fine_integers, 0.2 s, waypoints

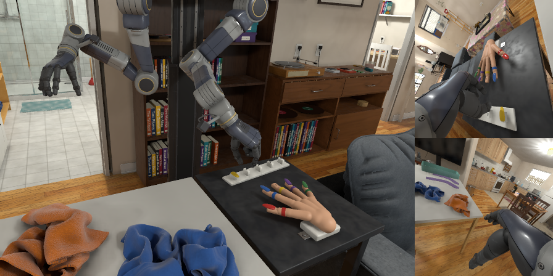R 227 -433 232, 36 15 -92, 87 -42 27, 96, tips 15 -12 123, 21 106 124, 4 106 125, -13 107 122, -28 104 102. L 482 117 88, -16 18 -97, -61 -79 -5, 10, tips 15 -29 124, 15 -65 125, 6 -43 74, -10 -40 66, -22 -39 59. Base. Camera 1216 -168 510, -89 19 -41, 18 98 6
22678,-43308,23178,25137,16550,5969,9600,1494,-1202,12307,2112,10563,12425,394,10632,12533,-1255,10667,12163,-2815,10435,10224,48196,11665,8759,-28444,9540,3276,1039,1485,-2877,12399,1514,-6492,12525,626,-4340,7403,-984,-4007,6596,-2177,-3911,5915,0,0,0

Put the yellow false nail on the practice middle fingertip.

22673,-43288,23187,25131,16552,5975,9600,1492,-1200,12307,2112,10562,12425,393,10631,12533,-1256,10666,12164,-2816,10434,10224,46838,10628,8909,-30206,3596,3656,1036,1491,-2871,12401,1499,-6476,12519,654,-4358,7408,-987,-4014,6606,-2158,-3903,5912,-1,-2,-1
